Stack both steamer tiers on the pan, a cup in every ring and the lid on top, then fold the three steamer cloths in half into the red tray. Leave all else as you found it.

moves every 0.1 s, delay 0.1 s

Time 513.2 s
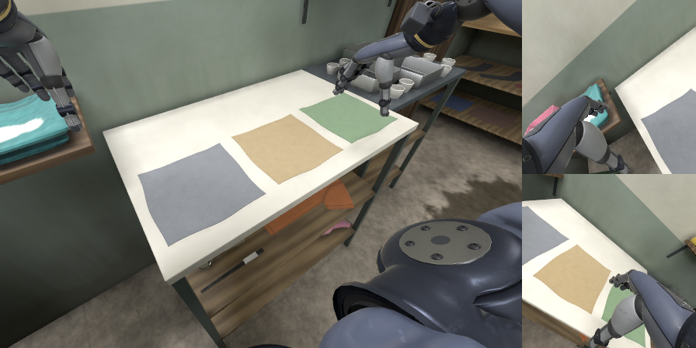C545 R555561364500600500441500581096t515488623i521606624m504606625r487607622l472604602e619523283 L431545328500600500559500419096t515512623i521394624m504394625r487393622l472396602e396521248 E464545

hold
E509498
E530493
E562486
E595478
E622472
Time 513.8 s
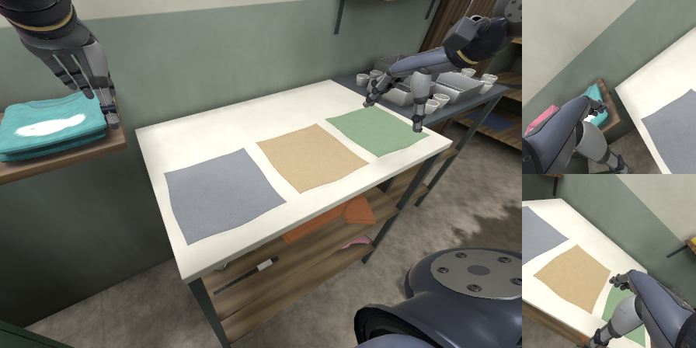C543 R584562349500600500460500592096t515488623i521606624m504606625r487607622l472604602e628524256 L454546341500600500540500408096t515512623i521394624m504394625r487393622l472396602e403522270 E476542

E639468
E644467
E637469
E619473
E590480
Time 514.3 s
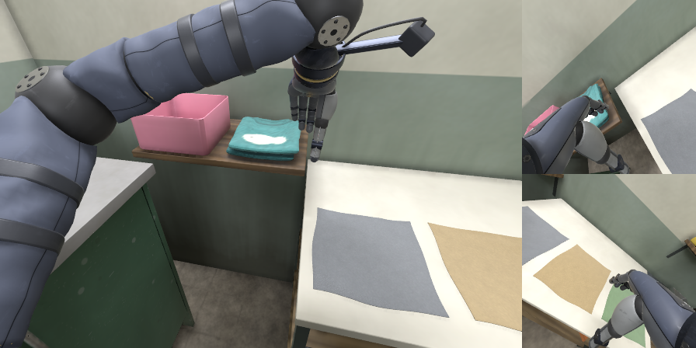C533 R644566261500600500532500595096t515488623i521606624m504606625r487607622l472604602e613527163 L543549343500600500468500405096t515512623i521394624m504394625r487393622l472396602e457525325 E519533

E555487
hold
hold
hold
hold
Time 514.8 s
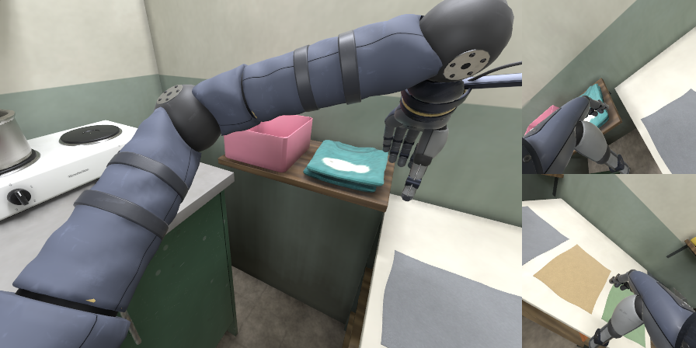C530 R648567233500600500550500587096t515488623i521606624m504606625r487607622l472604602e599528142 L564551333500600500450500413096t515512623i521394624m504394625r487393622l472396602e477526332 E530530

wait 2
E501500
E515500
E542499
E575498
E606496
E627495
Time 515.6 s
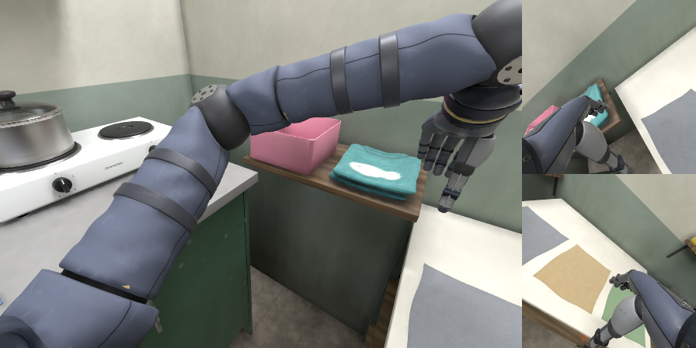C530 R646567204500600500566500575096t515488623i521606624m504606625r487607622l472604602e580529125 L584551318500600500434500425096t515512623i521394624m504394625r487393622l472396602e499527335 E542530

E635495
E628496
E608496
E576497
hold
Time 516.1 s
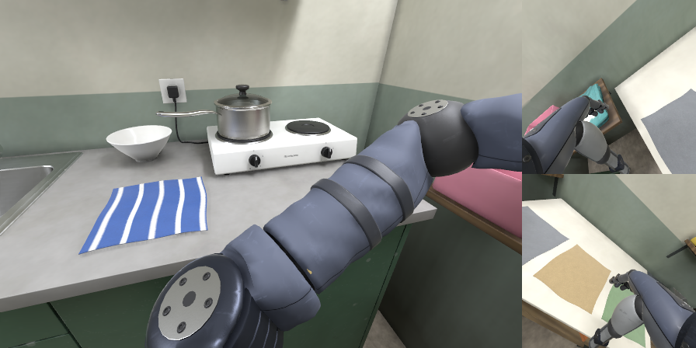C528 R600567119500600500599500517096t515488623i521606624m504606625r487607622l472604602e499529099 L623551247500600500401500483096t515512623i521394624m504394625r487393622l472396602e566527313 E580528

hold
hold
hold
hold
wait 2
E497500
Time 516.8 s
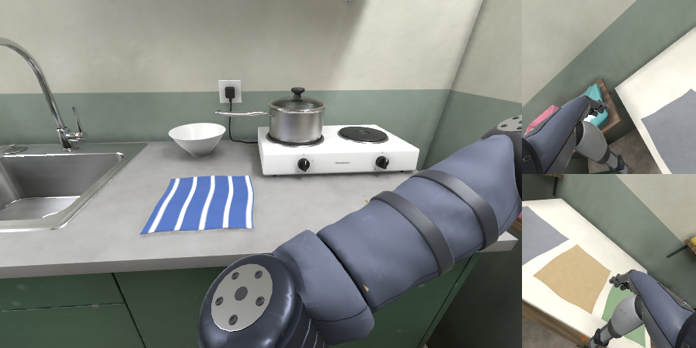C528 R589568110500600500600500507096t515488623i521606624m504606625r487607622l472604602e486529099 L624551235500600500400500493096t515512623i521394624m504394625r487393622l472396602e575527307 E586528

E485500
E467500
E444499
E421499
E399498
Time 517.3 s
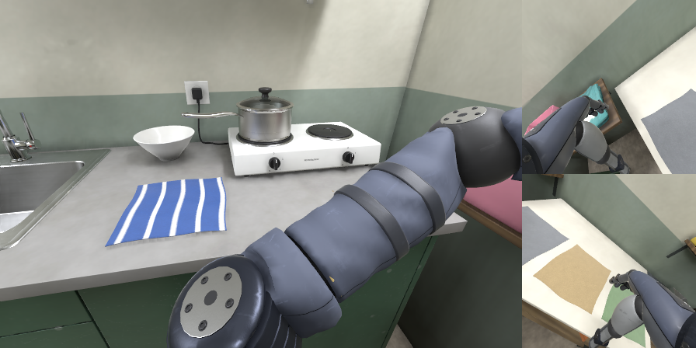C528 R616568137500600500594500533096t515488623i521606624m504606625r487607622l472604602e520529100 L618551266500600500406500467096t515512623i521394624m504394625r487393622l472396602e551527323 E571528

E379498
E361497
E346497
E334497
E326497
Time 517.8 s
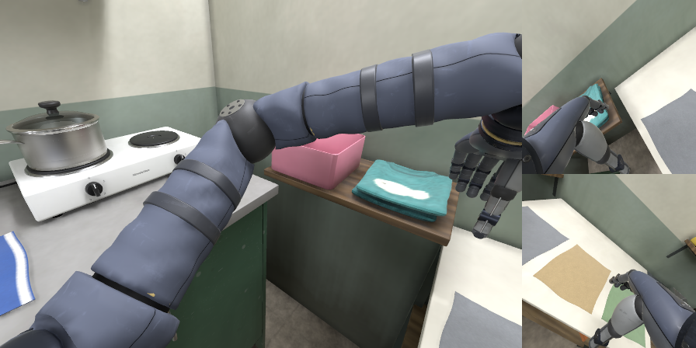C527 R648568233500600500550500587096t515488623i521606624m504606625r487607622l472604602e599530142 L564552332500600500450500413096t515512623i521394624m504394625r487393622l472396602e477528332 E530527

E320497
E319497
E320497
E326497
E335497
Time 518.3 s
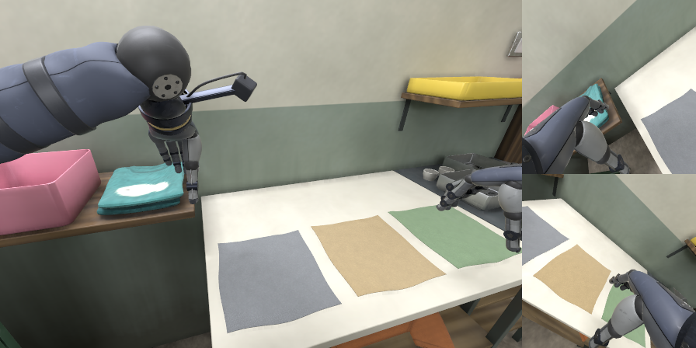C526 R577568352500600500455500589096t515488623i521606624m504606625r487607622l472604602e626530261 L448552336500600500545500411096t515512623i521394624m504394625r487393622l472396602e401528263 E473526

E347497
E362497
E380498
E401498
E423499
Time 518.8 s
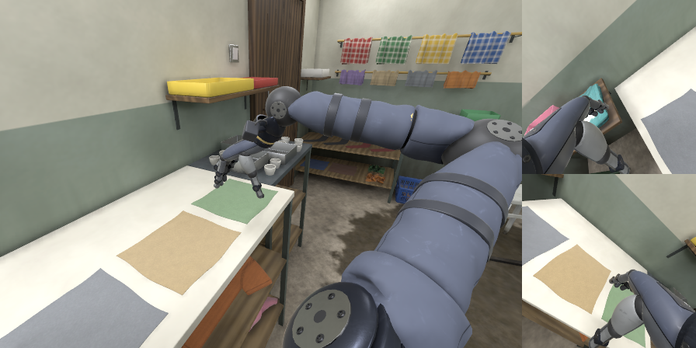C525 R473569369500600500406500535096t515488623i521606624m504606625r487607622l472604602e570530336 L388552271500600500594500465096t515512623i521394624m504394625r487393622l472396602e403528185 E431525

E447499
E470499
hold
hold
hold
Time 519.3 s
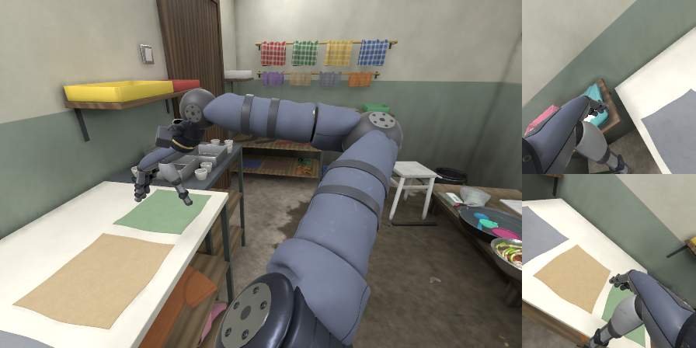C525 R447569361500600500401500517096t515488623i521606624m504606625r487607622l472604602e549530347 L382553249500600500599500483096t515512623i521394624m504394625r487393622l472396602e413528167 E420525

hold
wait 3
B500500496
B500500490
B500500483
B500500477
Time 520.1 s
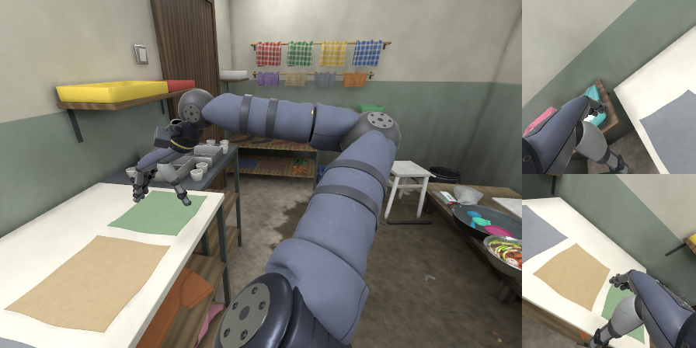C525 R446569361500600500401500517096t515488623i521606624m504606625r487607622l472604602e549530347 L382553249500600500599500483096t515512623i521394624m504394625r487393622l472396602e413528167 E420525

R501500500 B500500471
R501500500 B500500465
L501500501 B500500459
B500500453
R501500501 B500500448
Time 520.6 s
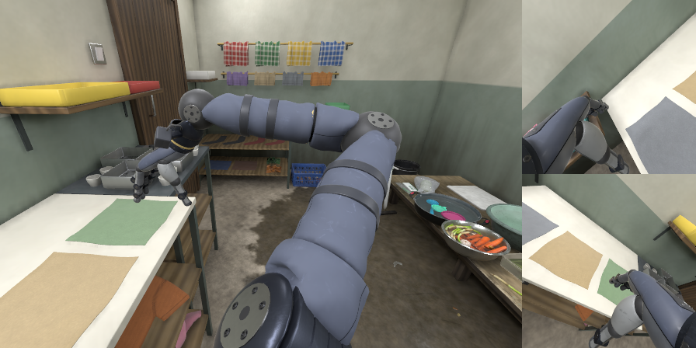C525 R447569361500600500401500517096t515488623i521606624m504606625r487607622l472604602e549530347 L382553249500600500599500483096t515512623i521394624m504394625r487393622l472396602e413528167 E420525

B500500443
B500500439
B500500434
B500500430
L500499501 B500500427
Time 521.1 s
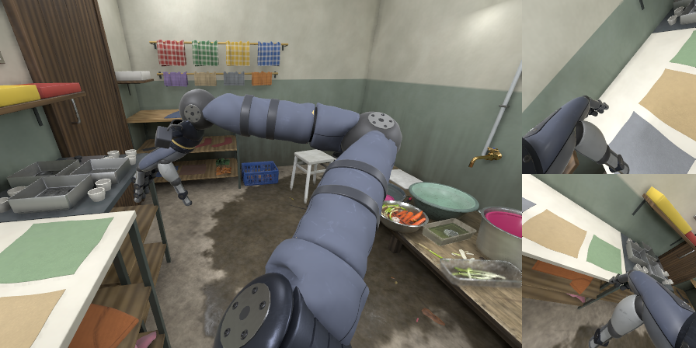C525 R447569361500600500401500517096t515488623i521606624m504606625r487607622l472604602e545531347 L382553249500600500599500483096t515512623i521394624m504394625r487393622l472396602e414528164 E420525

R501500500 B500500425
B500500422
B500500419
B500500418
B500500417
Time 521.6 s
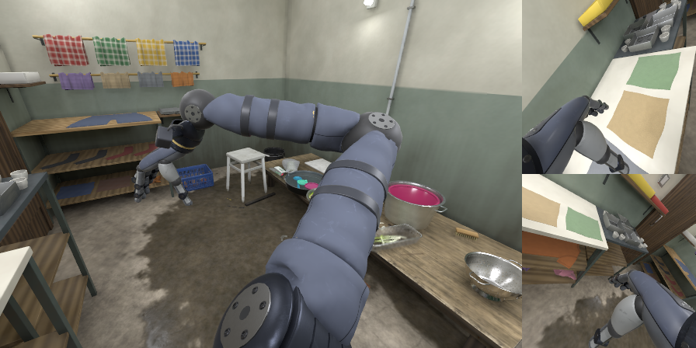C525 R447569361500600500401500517096t515488623i521606624m504606625r487607622l472604602e549531346 L382552249500600500599500483096t515512623i521394624m504394625r487393622l472396602e413528168 E420525

B500500416
B500500416
B500500417
B500500418
B500500419
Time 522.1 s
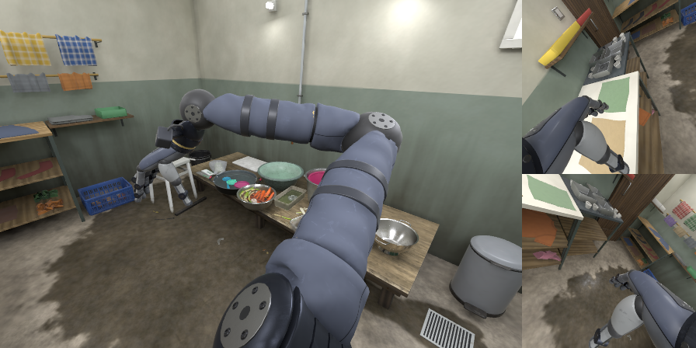C525 R447569361500600500401500517096t515488623i521606624m504606625r487607622l472604602e549531346 L382552249500600500599500483096t515512623i521394624m504394625r487393622l472396602e413528168 E420525

B500500421
B500500424
B500500427
B500500430
B500500434
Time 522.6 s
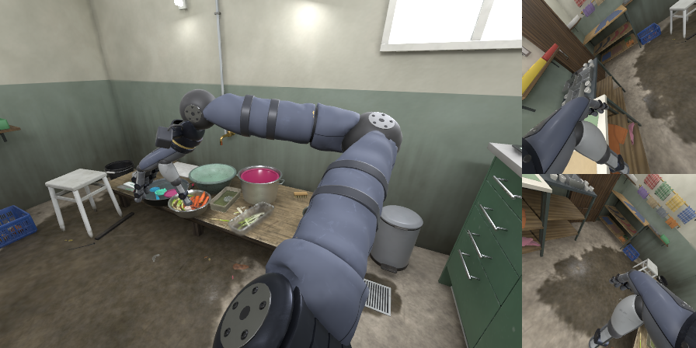C525 R447569361500600500401500517096t515488623i521606624m504606625r487607622l472604602e549531346 L382552249500600500599500483096t515512623i521394624m504394625r487393622l472396602e413528168 E420525

B500500439
L500500499 B500500443
B500500448
R499499499 B500500453
L500500499 B500500459
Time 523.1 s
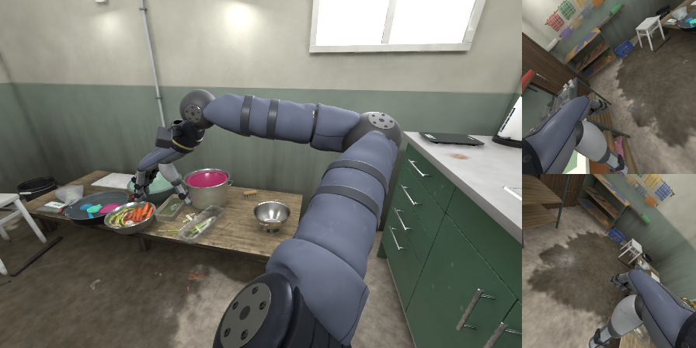C525 R447569361500600500401500517096t515488623i521606624m504606625r487607622l472604602e549531346 L382552249500600500599500483096t515512623i521394624m504394625r487393622l472396602e413528167 E420525

B500500465
B500500471
L500500499 B500500477
B500500483
R499500499 L500500499 B500500490
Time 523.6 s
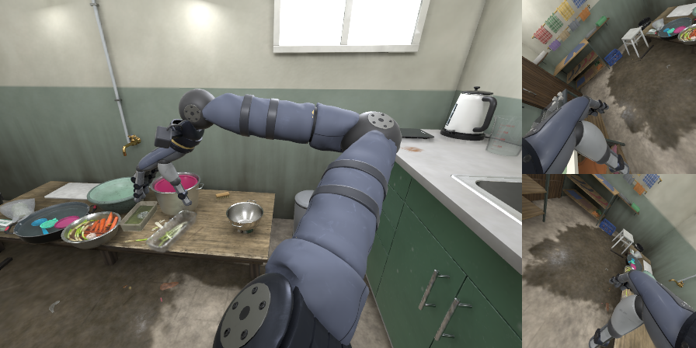C525 R447569361500600500401500517096t515488623i521606624m504606625r487607622l472604602e549531346 L382552249500600500599500483096t515512623i521394624m504394625r487393622l472396602e413528167 E420525

hold
B502500499
B506500500
B510500500
L498501500 B514500500
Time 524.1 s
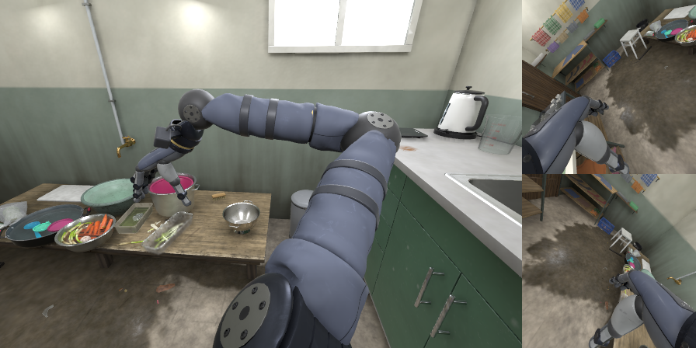C525 R446569361500600500401500517096t515488623i521606624m504606625r487607622l472604602e548531347 L382552249500600500599500483096t515512623i521394624m504394625r487393622l472396602e412528167 E420525

R499500500 B519500500
B523500500
B526500500
B530500500
B534500500
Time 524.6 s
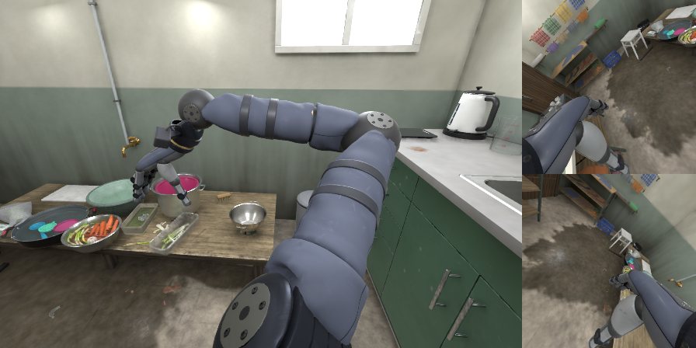C525 R446569361500600500401500517096t515488623i521606624m504606625r487607622l472604602e548530347 L382552249500600500599500483096t515512623i521394624m504394625r487393622l472396602e412528167 E420525

B538500500
B542500500
B545500500
B548500499
B551500499
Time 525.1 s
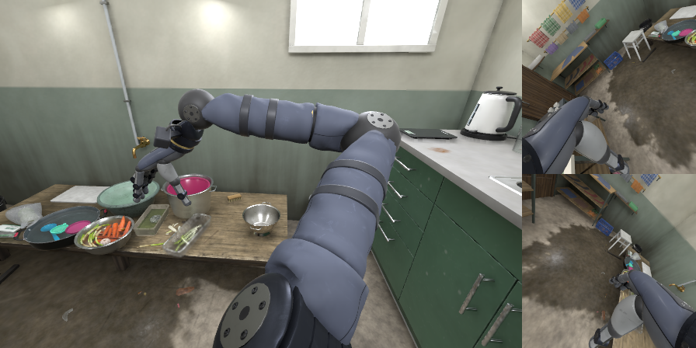C525 R446569361500600500401500517096t515488623i521606624m504606625r487607622l472604602e548530347 L382552249500600500599500483096t515512623i521394624m504394625r487393622l472396602e413528167 E420525

B554500499
B557500500
B560500500
B562500499
B564500499
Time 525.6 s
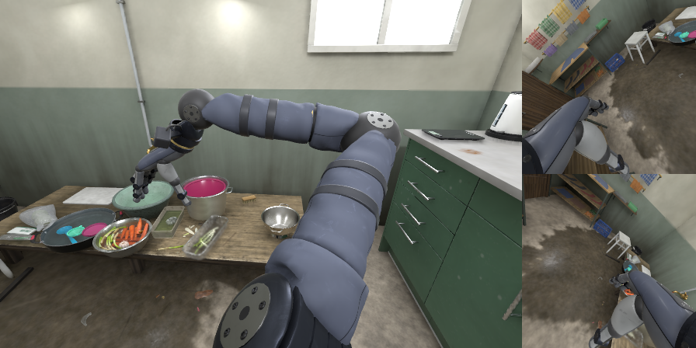C525 R446569361500600500401500517096t515488623i521606624m504606625r487607622l472604602e549530347 L382553249500600500599500483096t515512623i521394624m504394625r487393622l472396602e413528167 E420525

B567500499
B569500499
B570500499
B571500500
B572500500
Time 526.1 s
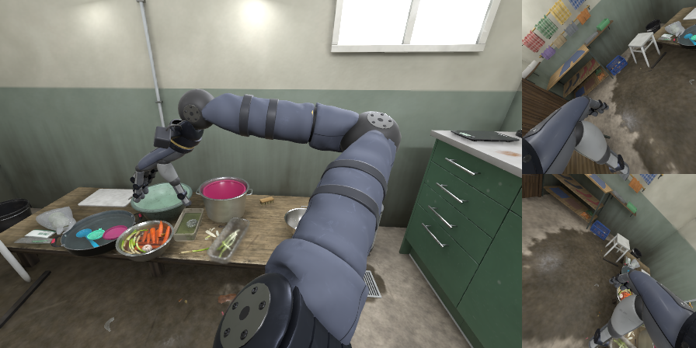C525 R446569361500600500401500517096t515488623i521606624m504606625r487607622l472604602e549530347 L382553249500600500599500483096t515512623i521394624m504394625r487393622l472396602e413528167 E420525

B573500499
B573500499
B574500499
B575500499
B574500499
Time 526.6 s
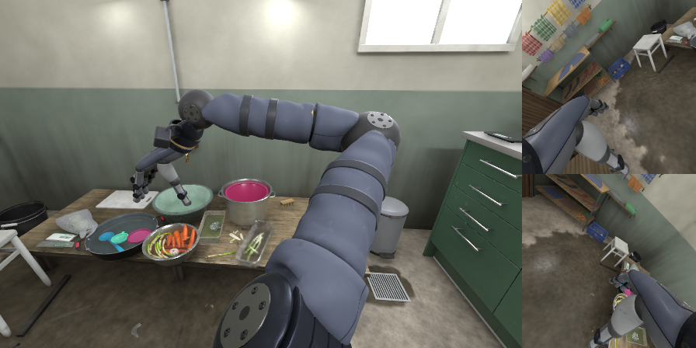C525 R446569361500600500401500517096t515488623i521606624m504606625r487607622l472604602e553530346 L382553249500600500599500483096t515512623i521394624m504394625r487393622l472396602e417528166 E420525

B574500500
B574500500
B573500499
B571500499
B570500499
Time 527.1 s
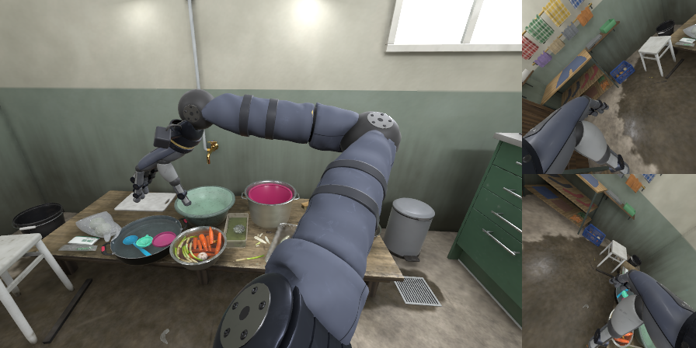C525 R447569361500600500401500517096t515488623i521606624m504606625r487607622l472604602e553530346 L382553249500600500599500483096t515512623i521394624m504394625r487393622l472396602e417528166 E420525

B569500499
B568500499
B565500500
B563500500
B561500499
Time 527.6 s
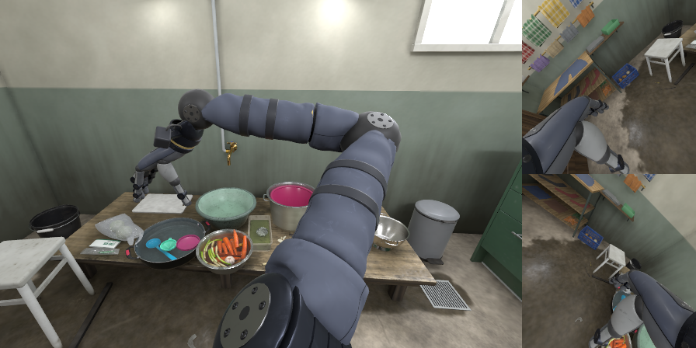C525 R447569361500600500401500517096t515488623i521606624m504606625r487607622l472604602e549530347 L382553249500600500599500483096t515512623i521394624m504394625r487393622l472396602e413528167 E420525

B559500499
B556500499
B553500500
B550500500
B547500500
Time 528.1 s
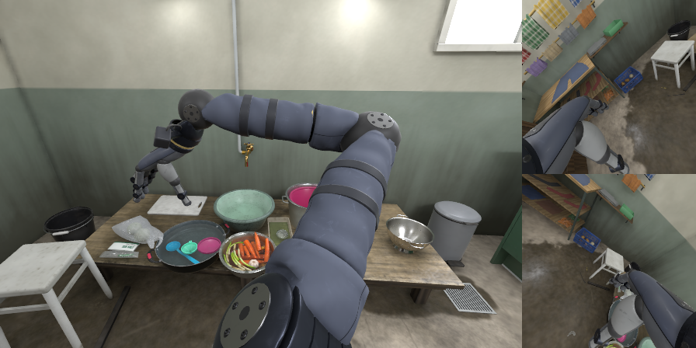C525 R446569361500600500401500517096t515488623i521606624m504606625r487607622l472604602e551530346 L382553249500600500599500483096t515512623i521394624m504394625r487393622l472396602e415528167 E420525

B543500499
B539500499
B536500500
B533500500
B529500500
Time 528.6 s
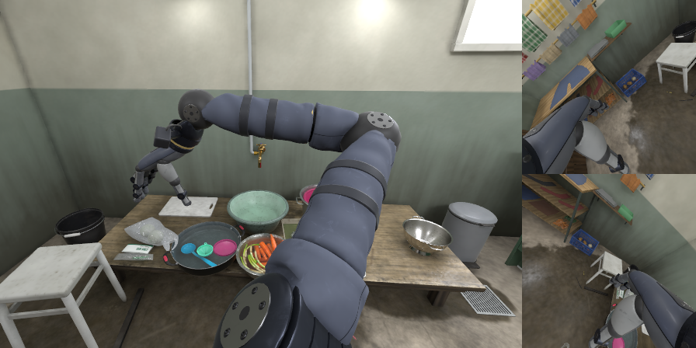C525 R446569361500600500401500517096t515488623i521606624m504606625r487607622l472604602e549530347 L382553249500600500599500483096t515512623i521394624m504394625r487393622l472396602e413528167 E420525

B525500500
B520500500
B516500499
B513500500
B509500500
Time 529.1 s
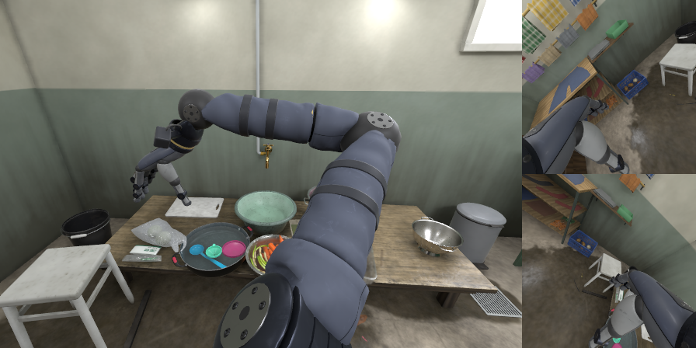C525 R446569361500600500401500517096t515488623i521606624m504606625r487607622l472604602e549530347 L382553249500600500599500483096t515512623i521394624m504394625r487393622l472396602e413528167 E420525

hold
hold
hold
hold
hold
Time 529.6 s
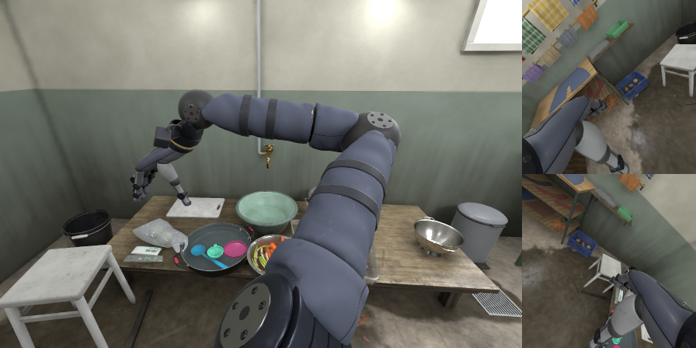C525 R446569361500600500401500517096t515488623i521606624m504606625r487607622l472604602e549530347 L382553249500600500599500483096t515512623i521394624m504394625r487393622l472396602e413528167 E420525

E501500
E510501
E527502
E549503
E572503
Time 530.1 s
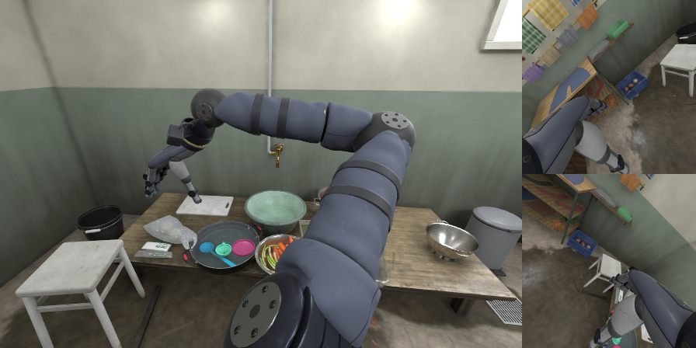C526 R460569366500600500404500527096t515488623i521606624m504606625r487607622l472604602e560530342 L385552260500600500596500474096t515512623i521394624m504394625r487393622l472396602e407528176 E426525

E595504
E615505
E634507
E650508
E663508
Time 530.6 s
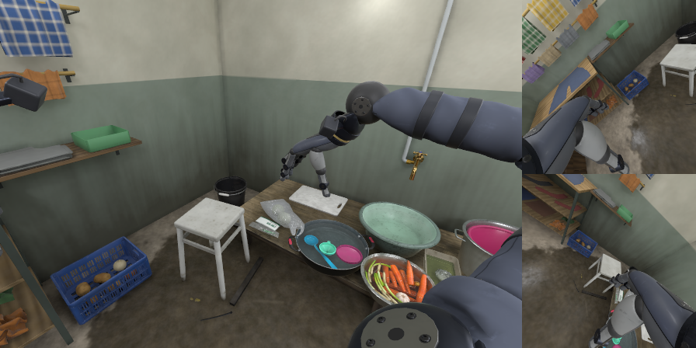C527 R551568364500600500438500579096t515488623i521606624m504606625r487607622l472604602e617530285 L428552324500600500562500421096t515512623i521394624m504394625r487393622l472396602e396528243 E462527

E672508
E678508
E681509
E681509
E676509
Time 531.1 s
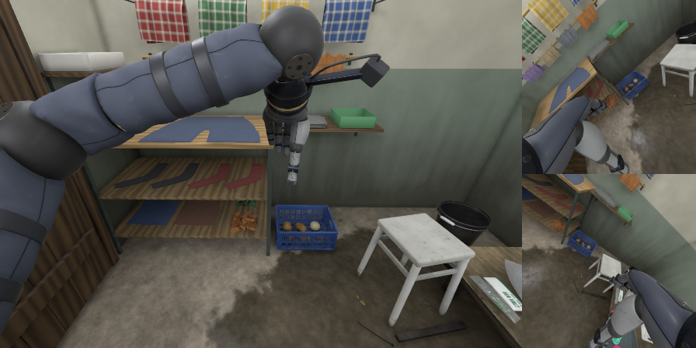C530 R646567249500600500540500592096t515488623i521606624m504606625r487607622l472604602e608528154 L552550339500600500460500408096t515512623i521394624m504394625r487393622l472396602e465526328 E524530

E668508
E657507
E643507
E626506
E606505
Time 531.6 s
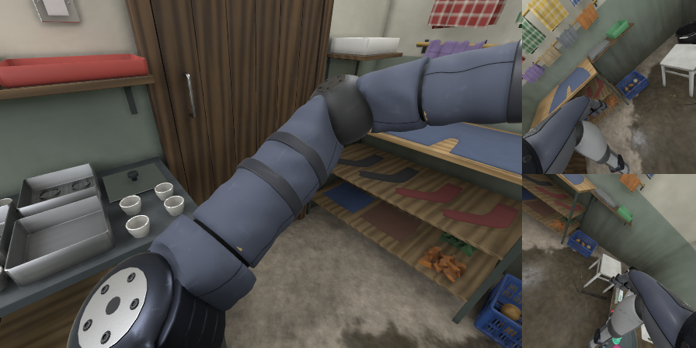C532 R622566145500600500592500540096t515488623i521606624m504606625r487607622l472604602e529528102 L615550275500600500408500460096t515512623i521394624m504394625r487393622l472396602e545526326 E567532

E584504
E560503
E536502
hold
hold
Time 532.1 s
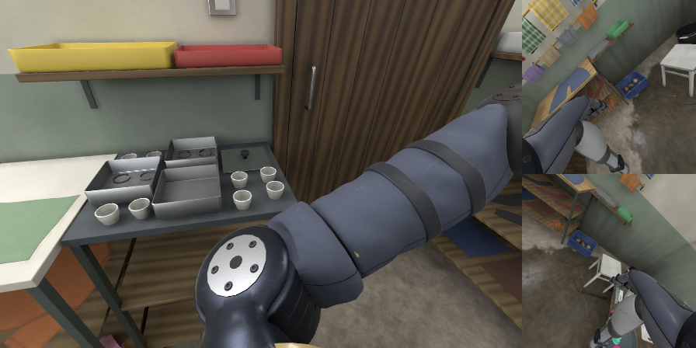C533 R590566111500600500600500508096t515488623i521606624m504606625r487607622l472604602e487527100 L624549236500600500400500492096t515512623i521394624m504394625r487393622l472396602e574525307 E586533

hold
hold
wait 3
B500500502
B500500508
B500500515
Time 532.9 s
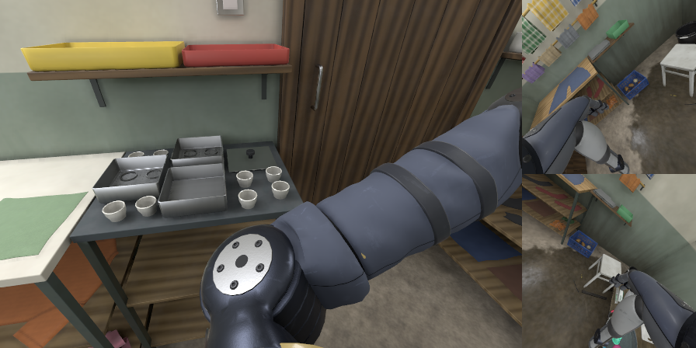C533 R589566111500600500600500507096t515488623i521606624m504606625r487607622l472604602e486527100 L624549235500600500400500493096t515512623i521394624m504394625r487393622l472396602e575525307 E586533

B500500522
L500500501 B500500528
R501500501 L500500501 B500500534
B500500540
L500500501 B500500546
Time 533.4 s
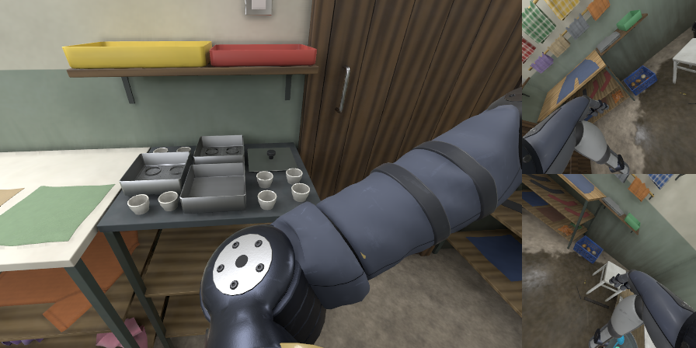C533 R589566111500600500600500507096t515488623i521606624m504606625r487607622l472604602e484527100 L624549235500600500400500493096t515512623i521394624m504394625r487393622l472396602e576525306 E586533

R500499501 B500500551
B500500556
B500500561
L500500501 B500500565
R500500501 B500500569
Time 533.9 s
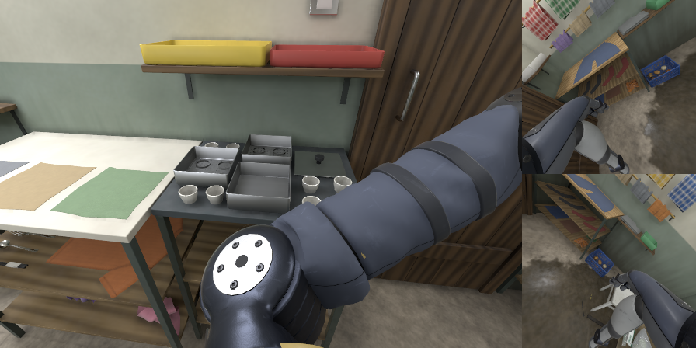C533 R589566111500600500600500507096t515488623i521606624m504606625r487607622l472604602e486527100 L624549236500600500400500493096t515512623i521394624m504394625r487393622l472396602e575525307 E586533

B500500573
B500500576
B500500578
B500500580
R500500500 B500500582
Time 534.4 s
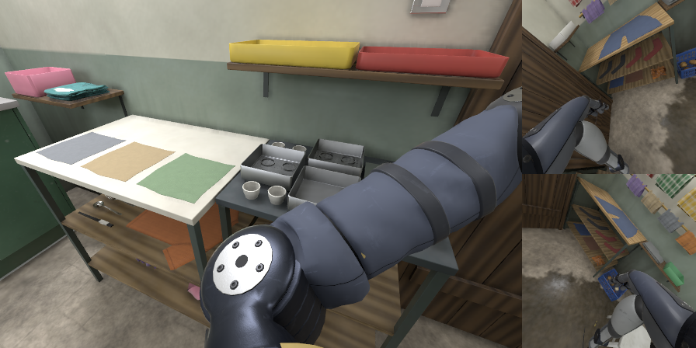C533 R589566111500600500600500507096t515488623i521606624m504606625r487607622l472604602e487527100 L624549236500600500400500493096t515512623i521394624m504394625r487393622l472396602e574525307 E586533

B500500583
L499500501 B500500583
B500500583
B500500583
L500499500 B500500582
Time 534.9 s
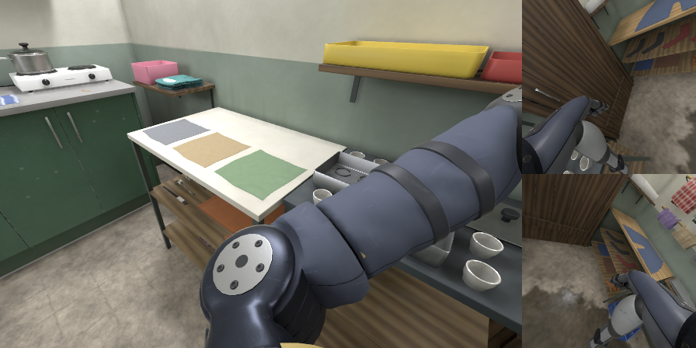C533 R589566111500600500600500507096t515488623i521606624m504606625r487607622l472604602e487527100 L624549236500600500400500493096t515512623i521394624m504394625r487393622l472396602e574525308 E586533

B500500580
B500500578
B500500575
B500500572
B500500568
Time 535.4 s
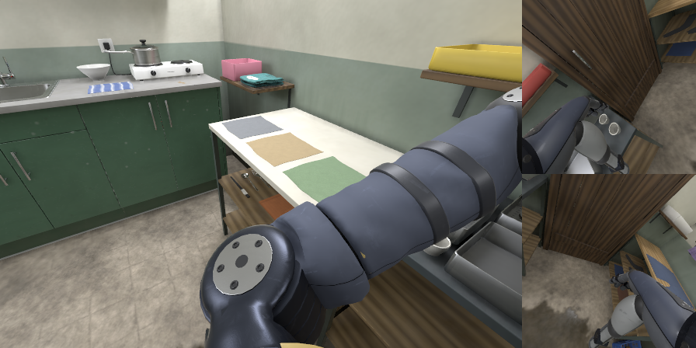C533 R589566111500600500600500507096t515488623i521606624m504606625r487607622l472604602e487527100 L624549236500600500400500493096t515512623i521394624m504394625r487393622l472396602e574525307 E586533

B500500564
B500500560
B500500555
B500500549
L500500499 B500500544
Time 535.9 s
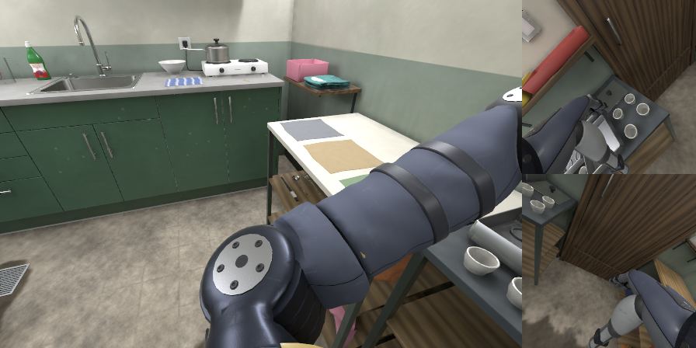C533 R589566111500600500600500507096t515488623i521606624m504606625r487607622l472604602e487527100 L624549236500600500400500493096t515512623i521394624m504394625r487393622l472396602e574525307 E586533

B500500539
R499500499 B500500532
B500500526
B500500520
L499500499 B500500513
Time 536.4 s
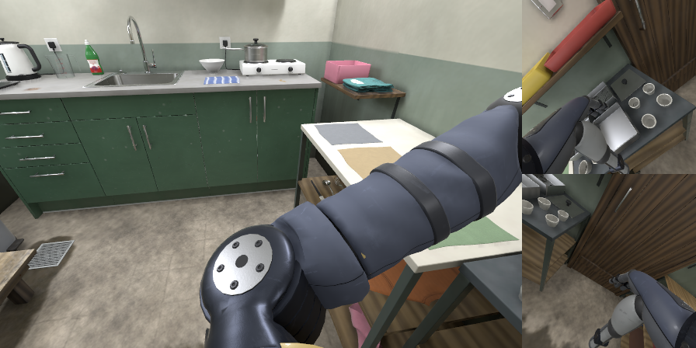C533 R589566111500600500600500507096t515488623i521606624m504606625r487607622l472604602e486527100 L624549235500600500400500493096t515512623i521394624m504394625r487393622l472396602e575525307 E586533

R499499499 B500500506
B505500502
R499500500 B518500500
B533500499
B544500500
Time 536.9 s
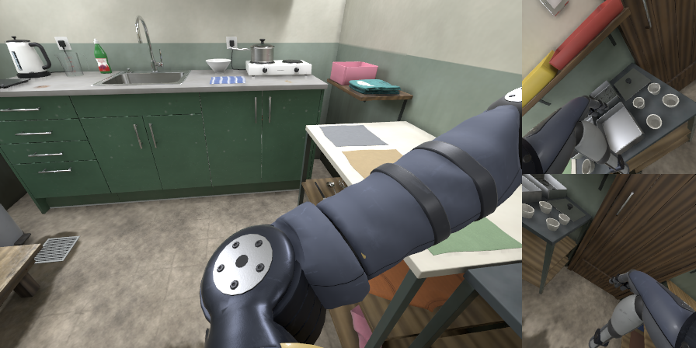C533 R589565110501600500600499507096t515488623i521606624m504606625r487607622l472604602e487527100 L624549235500600500400500493096t515512623i521394624m504394625r487393622l472396602e576525307 E586533

B546500500
R501500500 L501500500 B540500500
B527500500
hold
hold
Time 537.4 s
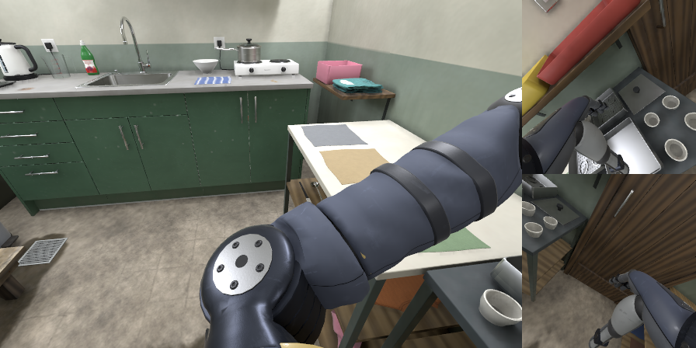C533 R589566110499600500600501507096t515488623i521606624m504606625r487607622l472604602e485527100 L624550235499600500400499493096t515512623i521394624m504394625r487393622l472396602e573525307 E586533

hold
hold
hold
E498500
E484501
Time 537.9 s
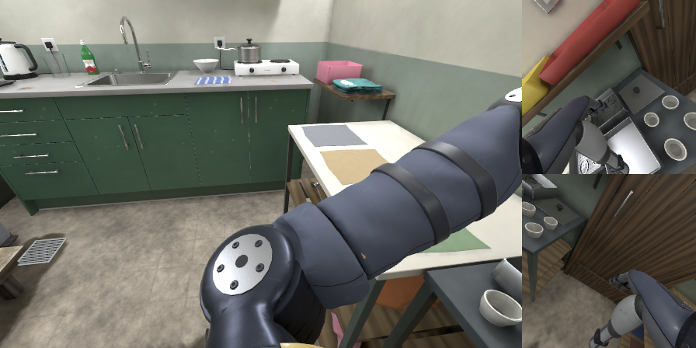C533 R589566111500600500600500508096t515488623i521606624m504606625r487607622l472604602e487527100 L624549236500600500400500492096t515512623i521394624m504394625r487393622l472396602e574525307 E586533

E460503
E429506
E398508
E373510
E355512
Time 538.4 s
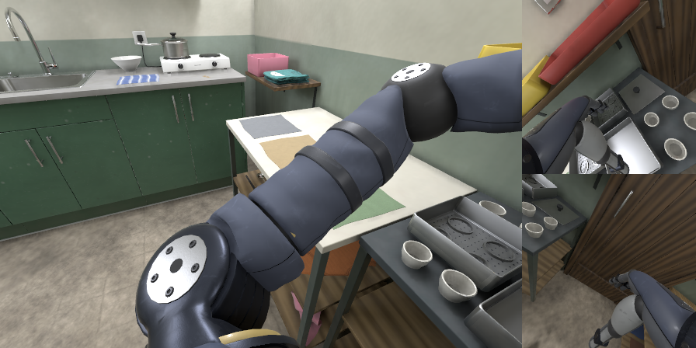C535 R628565154500600500589500546096t515488623i521606624m504606625r487607622l472604602e538527104 L611549283500600500411500454096t515512623i521394624m504394625r487393622l472396602e537525329 E563535

E345513
E344513
E351512
E368511
E393509
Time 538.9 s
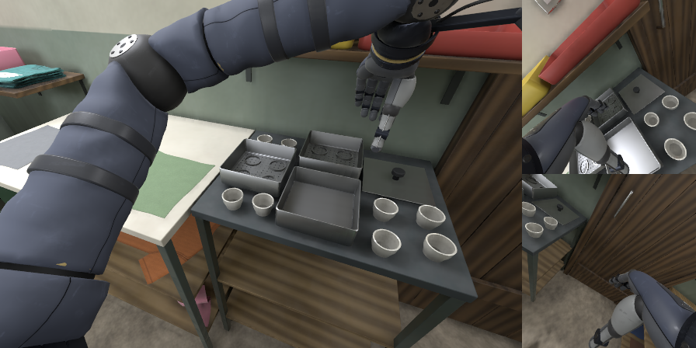C539 R641563270500600500527500596096t515488623i521606624m504606625r487607622l472604602e617525170 L536547345500600500473500404096t515512623i521394624m504394625r487393622l472396602e451523323 E515539

E424506
E456503
hold
hold
hold
